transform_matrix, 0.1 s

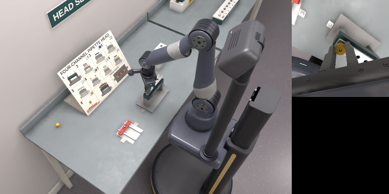R 374 29 145, 0 -1 -100, 78 -63 0, 23. Base. Camera -111 793 1262, 33 -51 -79, -84 -55 1
matrix: 0.630 0.777 0.001 0.374 0.777 -0.630 -0.006 0.029 -0.004 0.004 -1.000 0.145; gripper: 0.023
base: 0.000 0.000 0.000

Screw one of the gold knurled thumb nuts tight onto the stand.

matrix: 0.650 0.760 0.001 0.374 0.760 -0.650 -0.006 0.029 -0.004 0.004 -1.000 0.145; gripper: 0.000
